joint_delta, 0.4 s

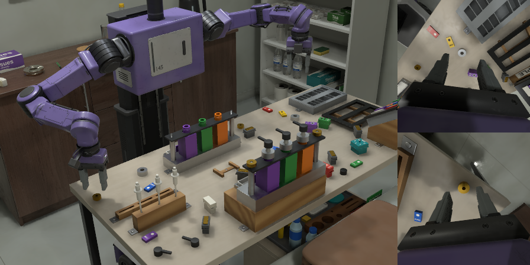R joints 141 118 38 116 -72 -118 -85, 348 -497 56, 0 0 -100, -75 -66 0, 50. L joints 153 94 39 117 -43 -127 14, 399 421 201, 0 0 -100, 84 54 0, 58. Torso joints 735. Base. Camera 1576 -1066 926, -68 56 -47, 65 76 -5

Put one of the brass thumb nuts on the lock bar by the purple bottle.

R524523430475422562454500 L500501499500498501499500 T501 B500500500
